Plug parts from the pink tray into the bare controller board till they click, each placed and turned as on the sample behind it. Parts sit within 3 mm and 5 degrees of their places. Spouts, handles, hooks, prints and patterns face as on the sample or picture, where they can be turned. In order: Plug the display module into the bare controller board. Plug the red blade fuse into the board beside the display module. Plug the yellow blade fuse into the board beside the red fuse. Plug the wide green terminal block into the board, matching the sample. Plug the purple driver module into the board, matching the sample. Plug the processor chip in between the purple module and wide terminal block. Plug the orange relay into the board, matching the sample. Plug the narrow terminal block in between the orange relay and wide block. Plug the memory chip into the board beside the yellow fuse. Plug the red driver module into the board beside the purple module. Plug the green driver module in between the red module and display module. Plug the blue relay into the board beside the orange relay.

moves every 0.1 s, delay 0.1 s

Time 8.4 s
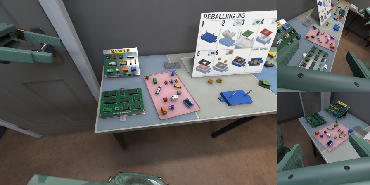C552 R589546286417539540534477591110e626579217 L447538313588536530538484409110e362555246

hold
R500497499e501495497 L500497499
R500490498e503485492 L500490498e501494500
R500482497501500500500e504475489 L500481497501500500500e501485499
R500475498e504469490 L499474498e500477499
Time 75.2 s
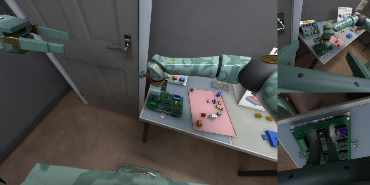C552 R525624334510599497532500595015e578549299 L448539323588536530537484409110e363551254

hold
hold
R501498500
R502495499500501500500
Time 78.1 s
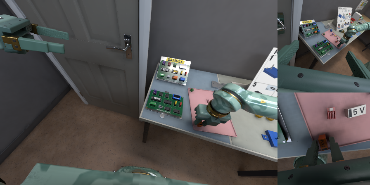C552 R574627299501600500597499477026e629555256 L448539323588536530537484409110e363551254

R500500500500500501474
hold
hold
hold
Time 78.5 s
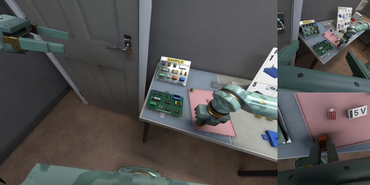C552 R574627299500600500597500477014e629555255 L448539323588536530537484409110e363551254

R499499499
R499495499500501500500
R499490500500502499500
R495485503500508499500
R489482506500515500500
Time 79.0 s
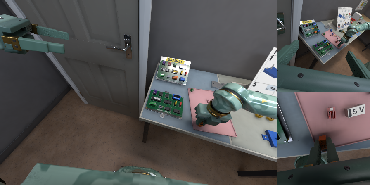C552 R574625299500600500597500476014e629555256 L448539323588536530537484409110e363551254

R482485510500524500500
R476489513500532500500
R471495516500539500500
R467498518500543500500
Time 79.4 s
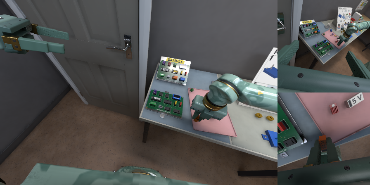C552 R567619303500600500584500445014e625556262 L448539323588536530537484409110e363551254

R465500518500545500500
R465500518500547500500e472514528
R467499518501546500500
R468499517501543500500
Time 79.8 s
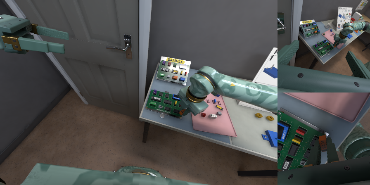C552 R552619311500600499532499405014e614562275 L448539323588536530538484409110e363551254

R472500515500538500500
R478500512500530500500
R486500508501520500500
R492501504501512500500
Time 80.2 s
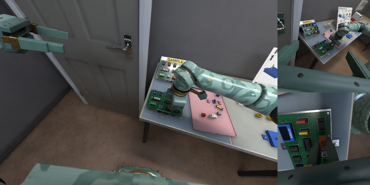C552 R541619318500600499478499403014e603567282 L448539323588536530537484409110e363551254

R497502501
R499502500
hold
hold
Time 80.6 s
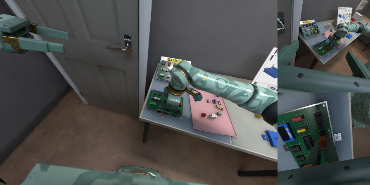C552 R538620319500600500467500405014e601569283 L448539323588536530537484409110e363551254

hold
R501502499
R501504499e502498499
R501503499e502496500
R500501499e502496501
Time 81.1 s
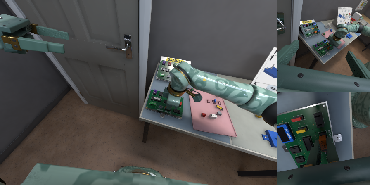C552 R539621319500600500468500405014e601569283 L448539323588536530537484409110e363551254

R500502499e501498500
R500503500
R500505500
R500508499
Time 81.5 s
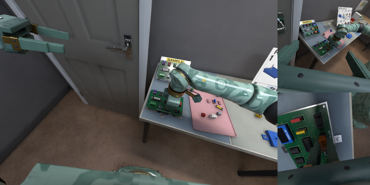C552 R539622319500600500468500405014e601568284 L448539323588536530537484409110e363551254

R500511499
R500513499
R500514500
R500513500
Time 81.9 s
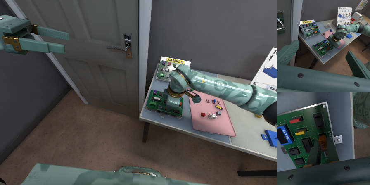C552 R539623319500600501468501405014e601569284 L448539324588536530537484409110e363552254

hold
R500512500
R500508500
R500504499
R500501500
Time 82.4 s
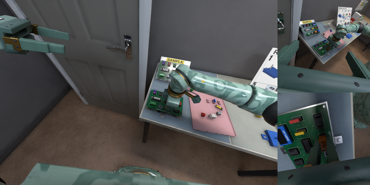C552 R539623319500600500468500405014e601569284 L448539324588536530537484409110e363552254

R500499500
R500498500
hold
hold
R500498500500500500510
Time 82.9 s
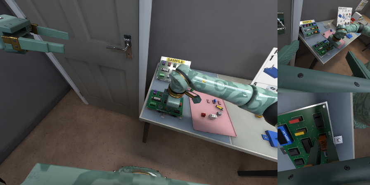C552 R539623319500600500468500405014e601569283 L448539323588536530537484409110e363551254

R500498500500500500508
R500499499
hold
R500498499
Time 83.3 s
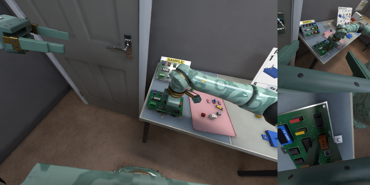C552 R539623319500600500468500405022e601568283 L448539323588536530537484409110e363551254

R500494499
R503490499
R509487499
R519487498500499500500
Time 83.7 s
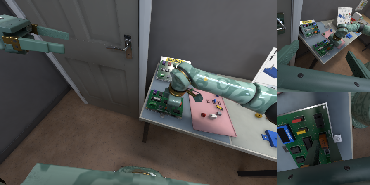C552 R540620318500600500468500405022e602567283 L448539323588536530537484409110e363551254

R532491497
R545496496500499500504
R556498495500498500500
R563500494499498500500
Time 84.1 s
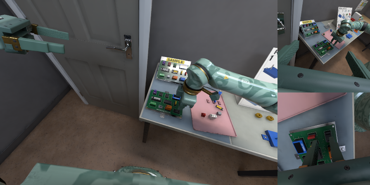C552 R555616317500600500469500405026e612563277 L448539323588536530537484409110e363551254

R565500494499498500500
R565501494500498499500
R564502493500498499500
R559505494500498500500
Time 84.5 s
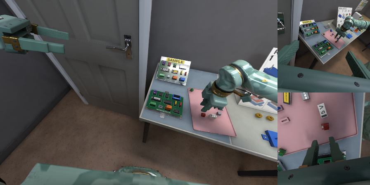C552 R583617314500600500472500404026e626558260 L448539323588536530537484409110e363551254

R552508495
R539511496500499499500
R525510498
R513507499
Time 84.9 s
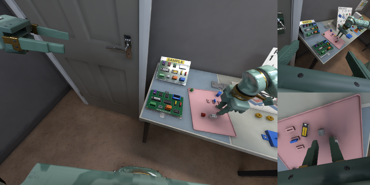C552 R602620312500600500474500403026e632555248 L448539323588536530537484409110e363551254

R505503499500500500500
hold
hold
hold
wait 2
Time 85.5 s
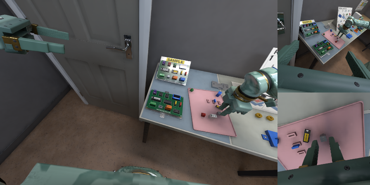C552 R605622312500600500474500403026e632555246 L448539323588536530537484409110e363551254

R499499500
hold
R499500500
R500500500
hold
R500500500
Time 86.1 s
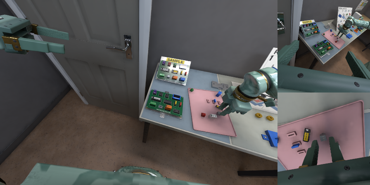C552 R604622312500600500474500403026e632555247 L448539323588536530537484409110e363551254

R501505500
R502511499
R502513499
R501513499
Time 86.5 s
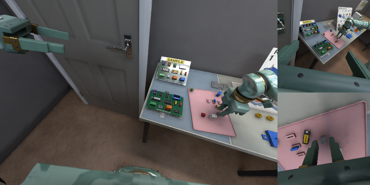C552 R605625312500600500474500403026e632556247 L448539323588536530537484409110e363551254

R500509500
hold
R500500500
R500500500500500500474
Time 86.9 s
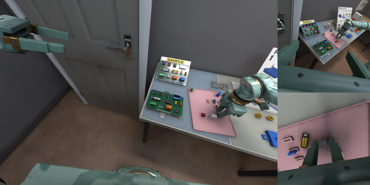C552 R605628312500600500474500403026e632557247 L448539323588536530537484409110e363551254

hold
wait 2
R499499500
R498494500500499500500
R497488500500496500500
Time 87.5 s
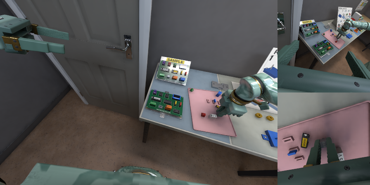C552 R605628312500600500474500403014e631557247 L448539323588536530537484409110e363551254

R492480500500490500500
R485475501500482500500
R477475503500473500500
R470478504500465500500
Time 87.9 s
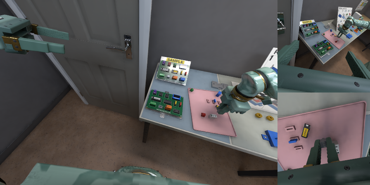C552 R602620313500600500489500401014e632555248 L448539323588536530537484409110e363551254

R463486504500457500500
R458494504500451500500e489498526
R456498505499448500500e486497530
R454499505499446501500
